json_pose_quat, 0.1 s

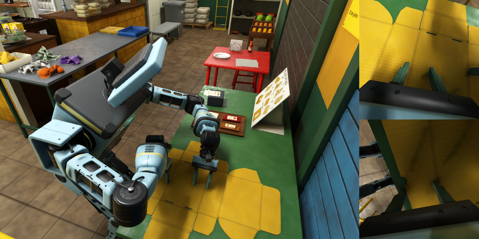R 344 -56 14, 5 -1 -100, 100 0 5, 69. L 533 -30 18, 1 -59 -81, -100 0 -1, 50. Base. Camera 643 -661 810, -26 78 -57, 94 33 1
{"right": {"position": [0.344, -0.056, 0.014], "rotation": [0.019, 0.707, 0.706, 0.015], "gripper": 0.069}, "left": {"position": [0.533, -0.030, 0.018], "rotation": [0.217, 0.671, -0.673, 0.223], "gripper": 0.050}, "base": [0.000, 0.000, 0.000]}

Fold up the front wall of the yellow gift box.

{"right": {"position": [0.351, -0.057, 0.016], "rotation": [0.027, 0.708, 0.706, 0.020], "gripper": 0.066}, "left": {"position": [0.528, -0.030, 0.005], "rotation": [0.215, 0.673, -0.675, 0.213], "gripper": 0.052}}
